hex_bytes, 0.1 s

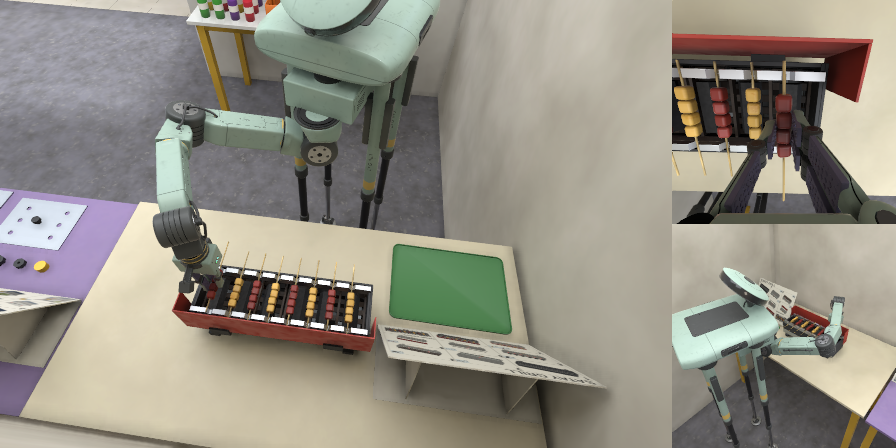R -289 808 370, 1 100 1, -99 1 11, 18. Base. Camera 985, 2 83 56, 100 -2 0

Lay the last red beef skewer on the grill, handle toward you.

7FF80B8877FD80080CE24800800800
